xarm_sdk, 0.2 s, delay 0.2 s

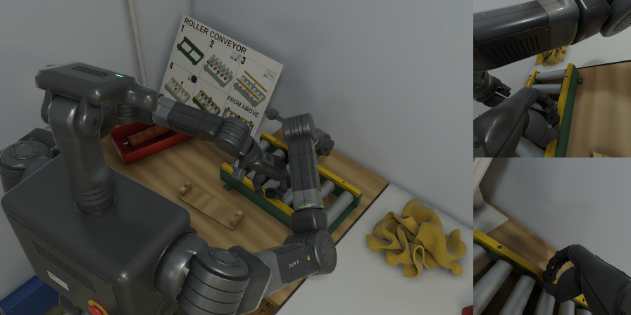R 620 -143 80, 0 0 -100, 98 -19 0, 19, tips 13 30 124, 24 65 125, 6 63 125, -10 43 56, -22 42 51. L 442 -111 81, -1 1 -100, -52 85 1, 27, tips 15 -26 124, 24 -67 125, 6 -69 125, -10 -41 63, -21 -39 57. Base. Camera -247 -435 1026, 58 36 -73, 54 -84 1
right.set_servo_cartesian([619.5, -143.3, 79.9, 180.0, -0.2, 79.3])
right.set_gripper_position(171)
right.move_thumb(12.6, 29.8, 123.7)
right.move_index(23.9, 64.8, 125.3)
right.move_middle(6.3, 63.4, 124.8)
right.move_ring(-9.7, 43.0, 55.8)
right.move_little(-22.0, 41.6, 50.6)
left.set_servo_cartesian([441.9, -111.2, 80.9, 179.5, -0.3, -148.6])
left.set_gripper_position(243)
left.move_thumb(15.5, -25.7, 124.1)
left.move_index(23.9, -67.2, 125.3)
left.move_middle(6.3, -69.2, 125.4)
left.move_ring(-9.8, -41.3, 63.5)
left.move_little(-21.1, -39.1, 57.4)
base.move(0.0, 0.0, 0.0)

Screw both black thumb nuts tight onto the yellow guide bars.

right.set_servo_cartesian([619.8, -141.9, 80.6, 180.0, 0.0, 55.3])
right.set_gripper_position(35)
right.move_thumb(21.2, 55.0, 114.0)
right.move_index(21.8, 50.6, 120.5)
right.move_middle(5.8, 51.8, 119.9)
right.move_ring(-9.8, 42.5, 56.0)
right.move_little(-21.6, 41.4, 50.9)
left.set_servo_cartesian([442.8, -111.6, 82.0, 180.1, 0.1, -124.9])
left.set_gripper_position(90)
left.move_thumb(15.6, -32.3, 123.6)
left.move_index(23.7, -63.5, 125.1)
left.move_middle(6.5, -67.1, 124.8)
left.move_ring(-9.9, -40.7, 65.7)
left.move_little(-20.8, -39.2, 59.4)
base.move(0.0, 0.1, 0.0)
